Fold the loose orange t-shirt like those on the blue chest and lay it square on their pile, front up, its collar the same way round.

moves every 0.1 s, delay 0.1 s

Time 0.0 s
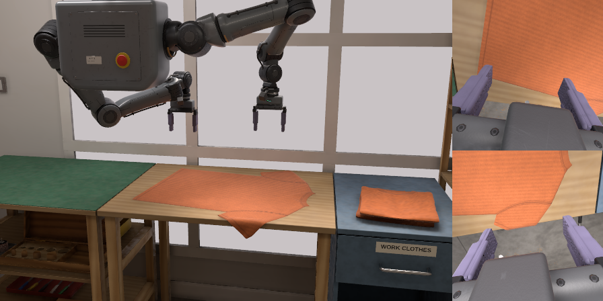C514 R542591702500600500598500482094e558479643 L455602756500600500598500482094e386574707

hold
R500497500 L500497500
R500490500e500491500 L500490500e500491500
R500482500e500482500 L500482500e500482500
R501477500e500477500 L501477501e500478501
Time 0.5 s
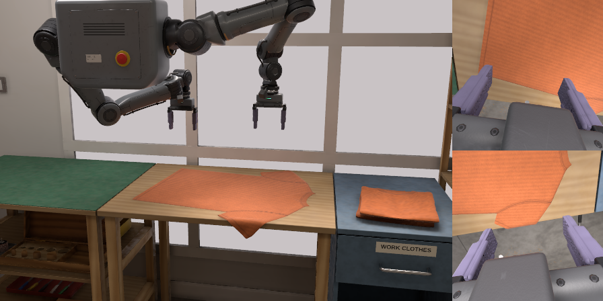C514 R542587702500600500598500482094e557477642 L455599756500600500598500482094e386572707

R500476500e499477499 L500476500e500479502
R500479500e500479500 L500479500e500480500
R500483500e501482501 L500483500e500481498
R500490500e502488501 L500490499e500484497
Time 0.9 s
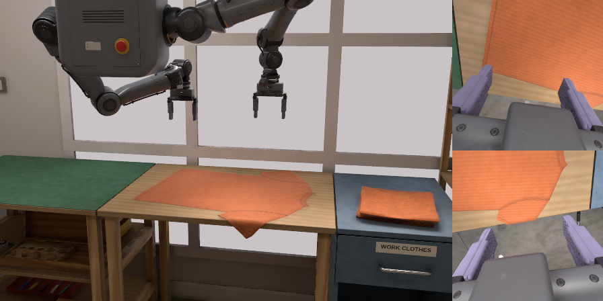C514 R543577702500600500598500482094e557467642 L455589756500600500598500482094e386563708

R500496500
L499500500
hold
hold
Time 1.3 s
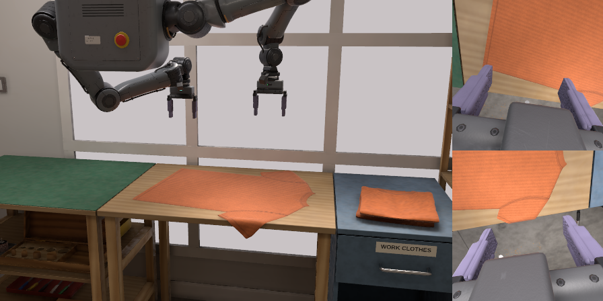C514 R542576702500600500598500482094e558464643 L455587756500600500598500482094e386559707

hold
B501498500
B506490500
B512478500
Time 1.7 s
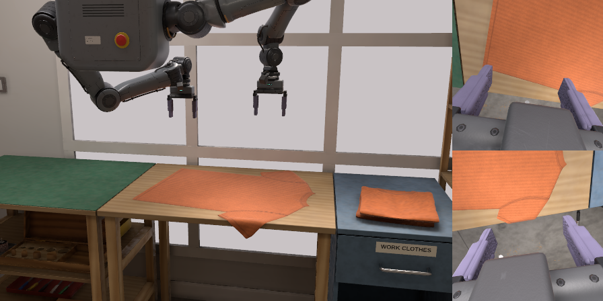C514 R543576702500600500598500482094e558464643 L455587756500600500598500482094e386559707

L503499501 B519467501
B524458501
B527452500
B529448500
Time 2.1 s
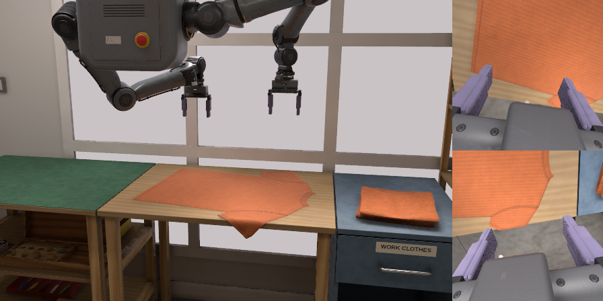C514 R560576708500600500598500482094e572464648 L472587762500600500598500482094e401559712

B530448501
B529451501
B525456501
B521463500
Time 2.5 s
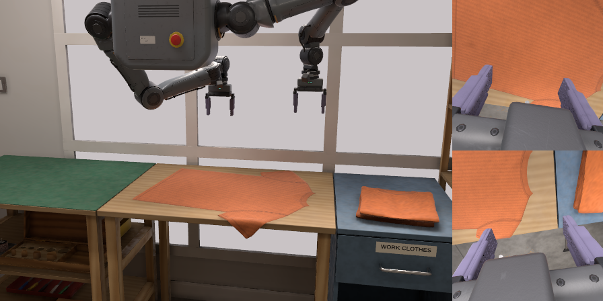C514 R585575717500600500598500482094e597464657 L497587771500600500598500482094e425559721

B515474500
B509485500
hold
hold
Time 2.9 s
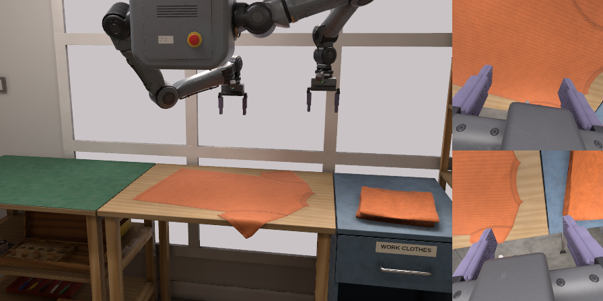C514 R596575721500600500598500482094e611464662 L508587775500600500598500482094e439559726

hold
hold
hold
hold
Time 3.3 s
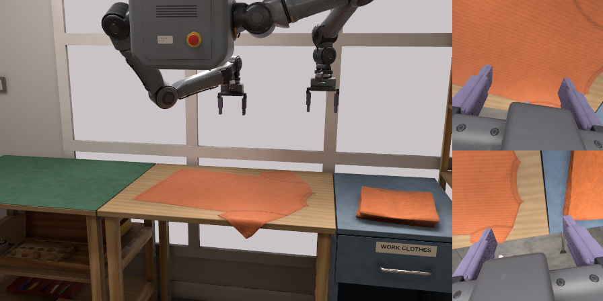C514 R595575721500600500598500482094e611464662 L507587775500600500598500482094e439559726

R506500493498500497500
R513500486497500494500
R518499480496499492500
R521499477495499491500
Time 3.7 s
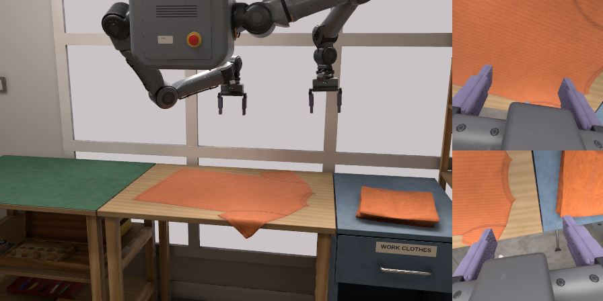C514 R599576717506600497598494482094e610463662 L507587775500600500598500482094e439559726

R522499476494500490500
R522499475494500490500
R522499475494499490500
R522498476494499490500
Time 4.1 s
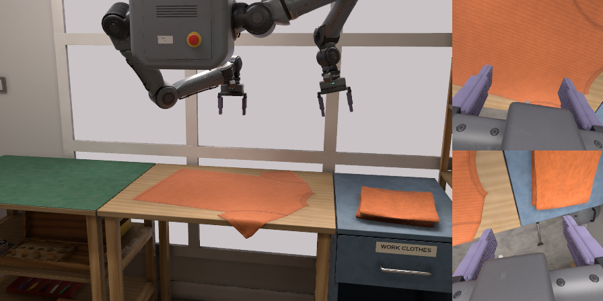C514 R609575706521597489596477484094e608458662 L507587775500600500598500482094e439559726

R519499479495500492500e497492505
R515499484497500493500
R508499492498500496500
R502500497
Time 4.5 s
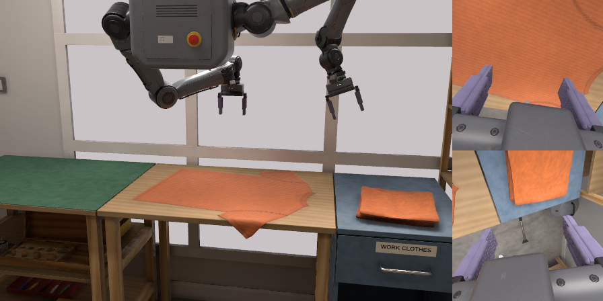C514 R617575698532593483593465487094e607454663 L508587775500600500598500482094e439559726

hold
hold
hold
hold
R498500492497500500500
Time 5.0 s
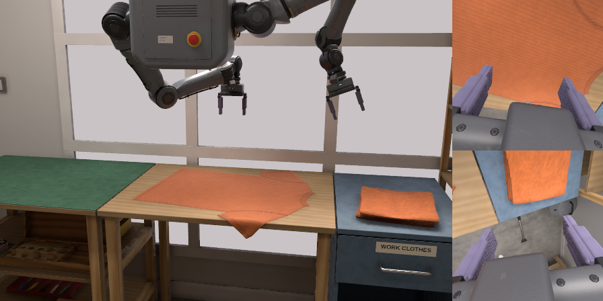C514 R617575698532593482593465487094e607454663 L507587775500600500598500482094e439559726

R497500484494500501500
R496499479492500502500
R495499478491500502500
R496500479492500502500
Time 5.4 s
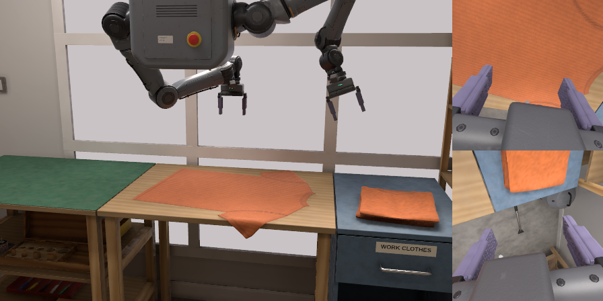C514 R616574690531591474593466490094e607454664 L507587775500600500598500482094e439559726

R496500482493500501500
R498499489
hold
hold
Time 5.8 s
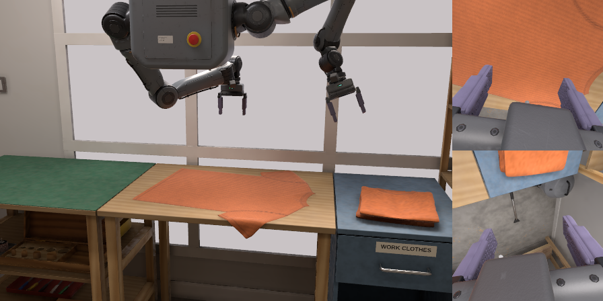C514 R614574684530589466594466493094e607454665 L507587775500600500598500482094e439559726

hold
L499501500
L495505502500500501500
L487513506501499502500
L476523510501499503500
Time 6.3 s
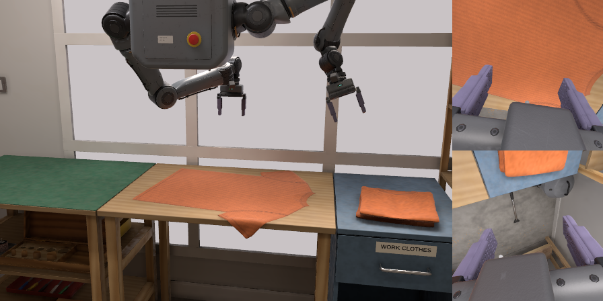C514 R615574684530589466594466493094e607454665 L506589775499600500598501482094e438559726

L466533512501500504500
L456541512502502505500
L449546508501506504500
L452544500500513502500
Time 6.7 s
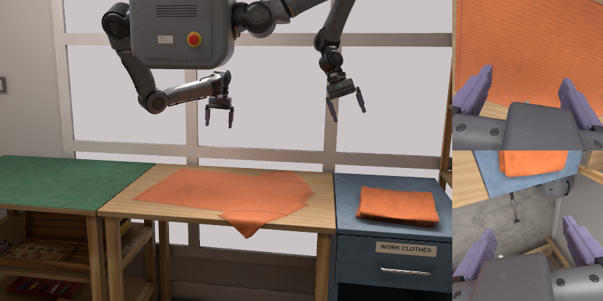C514 R615574684530589467594466493094e607454665 L489604780493600502598508480094e429563723

L461539491498519500500e474518466
L468533483497523498500
L469531478497527496500
L467530476498529496500
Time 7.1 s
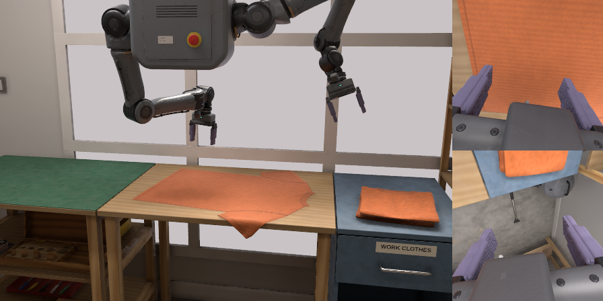C514 R615574684530589467594466493094e607454665 L472621775495600501587505451094e417571709

L464529473498529496500
L460527470499529497500
L456525468500529497500
L454523466501529498500
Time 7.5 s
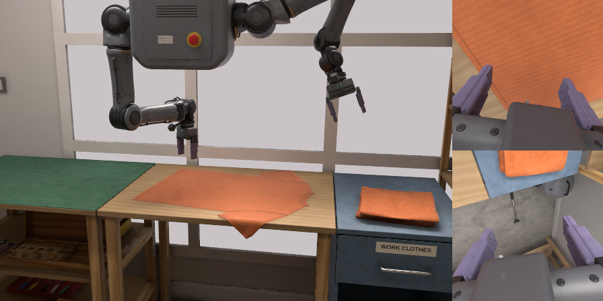C514 R615574684530589466594466493094e607454665 L455634762501600500557499418094e409574688

L454519464501528499500
L454515464501528500500
L455511465501527500500
L458507465501525501500
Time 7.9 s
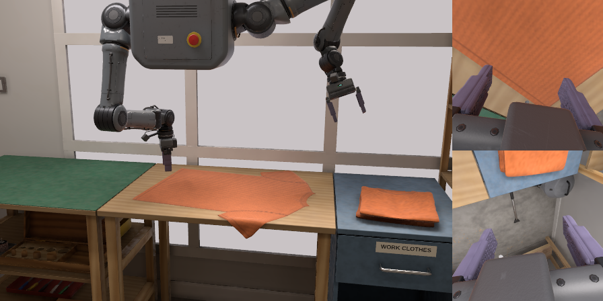C514 R615574684530589466594466493094e607454665 L435642746503600501516500401094e401571666

L462504467500523501500
L466502470500520501500e486486474
L472501474500517501500e485487479
L476499479500515502500e489489483
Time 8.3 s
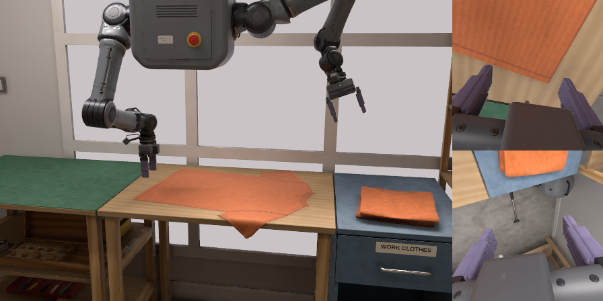C514 R615574684530589466594466493094e607454665 L419643732502600501483501402094e395565651

L483499484499511501500e495492486
L490499490499507501500e498494492
L495500496e498497496
L499500498500501500500e499500499
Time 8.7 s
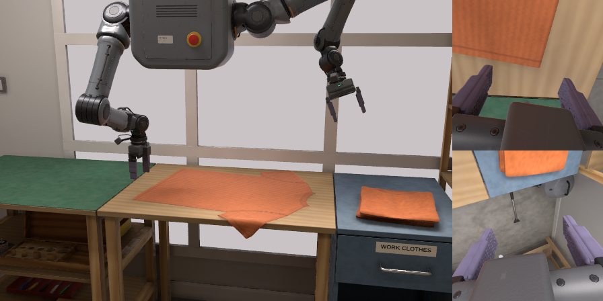C514 R614574684530589466594466493094e607454665 L412643726500600500468500405094e392561644

hold
R500500500
hold
R499502500500499501500
R496504499500498501500 L500501500
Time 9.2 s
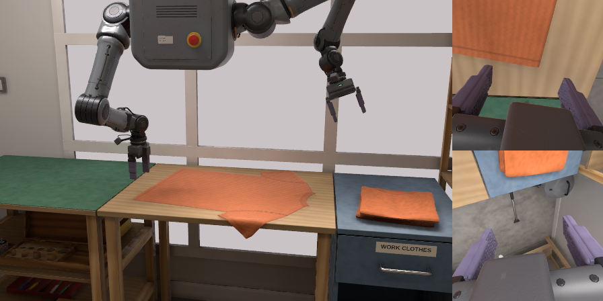C514 R615574684530589466594466493094e607454665 L412643725500600500467500405094e392561644

R492508499500496501497 L500502500500500500496
R486513498500494503500 L500503500
R481518497500491504493e505512503 L500504500500500500492
R477523496501488504500 L499505500
